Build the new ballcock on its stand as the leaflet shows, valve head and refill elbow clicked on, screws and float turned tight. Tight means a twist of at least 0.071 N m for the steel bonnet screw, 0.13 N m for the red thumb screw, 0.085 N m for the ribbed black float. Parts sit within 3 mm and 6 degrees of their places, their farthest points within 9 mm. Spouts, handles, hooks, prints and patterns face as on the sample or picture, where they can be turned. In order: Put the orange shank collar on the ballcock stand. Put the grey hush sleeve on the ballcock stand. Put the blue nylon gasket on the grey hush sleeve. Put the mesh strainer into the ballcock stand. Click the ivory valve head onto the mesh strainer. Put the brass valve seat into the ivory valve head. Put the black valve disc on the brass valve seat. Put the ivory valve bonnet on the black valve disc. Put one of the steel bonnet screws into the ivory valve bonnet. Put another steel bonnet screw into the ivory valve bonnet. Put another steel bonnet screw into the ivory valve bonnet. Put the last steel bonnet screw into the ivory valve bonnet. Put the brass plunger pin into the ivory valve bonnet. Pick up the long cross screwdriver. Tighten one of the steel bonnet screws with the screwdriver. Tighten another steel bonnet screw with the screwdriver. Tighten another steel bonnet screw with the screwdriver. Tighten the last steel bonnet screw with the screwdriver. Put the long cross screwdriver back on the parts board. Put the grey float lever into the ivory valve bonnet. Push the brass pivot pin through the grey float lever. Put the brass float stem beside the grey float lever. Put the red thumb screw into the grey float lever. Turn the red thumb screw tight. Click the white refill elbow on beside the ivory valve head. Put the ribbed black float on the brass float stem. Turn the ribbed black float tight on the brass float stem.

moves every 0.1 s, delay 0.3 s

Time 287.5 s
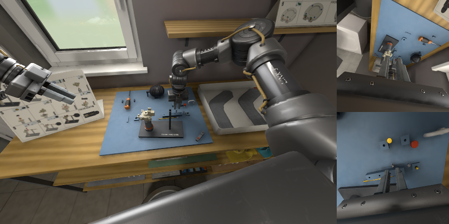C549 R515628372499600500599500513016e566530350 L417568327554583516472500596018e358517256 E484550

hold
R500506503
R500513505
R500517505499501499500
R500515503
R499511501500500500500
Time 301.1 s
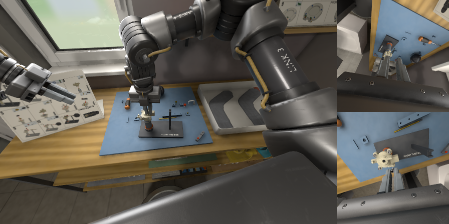C549 R480596334498600498600502499008e541508339 L417568327554583516472500596018e357517255 E484550

R501503500
hold
hold
hold
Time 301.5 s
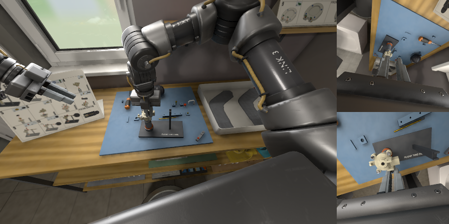C549 R481600334498600498600502498008e540510340 L417568327554583516472500596018e358517255 E484550

hold
hold
R500500501499500503500
R500501501498500505500
hold
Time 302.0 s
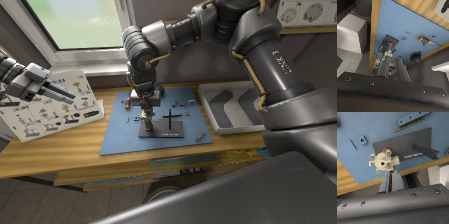C549 R481600334498600499600502498008e540510340 L417568327554583516472500596018e358517256 E484550

R501501500
R500501500
R499502499
R499503499
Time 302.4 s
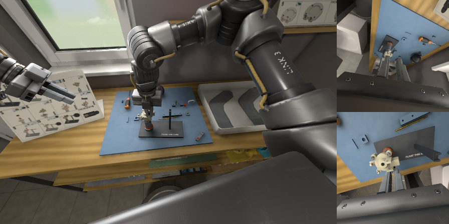C549 R480600335494600497600506498008e543511341 L417568327554583516472500596018e357517255 E484550

R500503500
R501504500
R500505500
R500505499
